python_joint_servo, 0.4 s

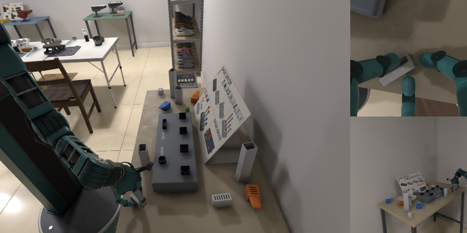R joints 24 36 58 38 -103 60, 574 -140 42, 23 -3 -97, 11 -99 6, 29, tips 0 -23 153, 20 12 153, -20 11 153. Torso joints 668. Base. Camera 838 -426 689, -26 74 -62, 95 29 -6
arm.servo_j([0.426, 0.627, 1.018, 0.666, -1.790, 1.042])
arm.gripper.move(0.029)
arm.move_thumb(0.000, -0.023, 0.153)
arm.move_index(0.020, 0.012, 0.153)
arm.move_middle(-0.020, 0.011, 0.153)
torso.move(0.668)
base.move(0.000, 0.000, 0.000)

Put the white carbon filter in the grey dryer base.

arm.servo_j([0.426, 0.630, 0.974, 0.661, -1.756, 1.015])
arm.gripper.move(0.013)
arm.move_thumb(0.000, -0.015, 0.153)
arm.move_index(0.013, 0.007, 0.153)
arm.move_middle(-0.012, 0.007, 0.153)
